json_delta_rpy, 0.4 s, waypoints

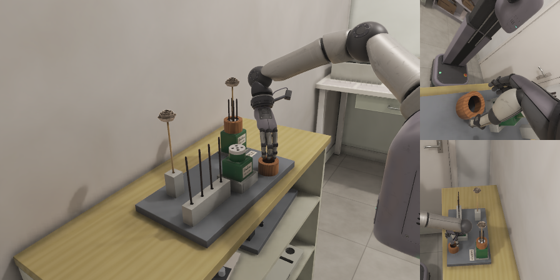R 467 -231 98, -1 1 -100, -64 77 1, 72, tips 12 -3 104, 18 82 105, 4 81 105, -11 82 102. Base. Camera 40 543 548, 58 -69 -43, -78 -62 -5

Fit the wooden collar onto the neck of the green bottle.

{"arm": {"position": {"x": -3.1, "y": -3.4, "z": -43.9}, "rotation": {"roll": -0.2, "pitch": -0.3, "yaw": 4.3}, "thumb": {"thumb_x": 0.1, "thumb_y": -0.6, "thumb_z": -0.3}, "index": {"index_x": 0.0, "index_y": 0.1, "index_z": 0.0}, "middle": {"middle_x": 0.0, "middle_y": -0.2, "middle_z": 0.0}, "ring": {"ring_x": 0.0, "ring_y": 0.1, "ring_z": -0.1}}, "base": {"forward": -0.2, "left": -0.1, "turn_left": 0.0}}
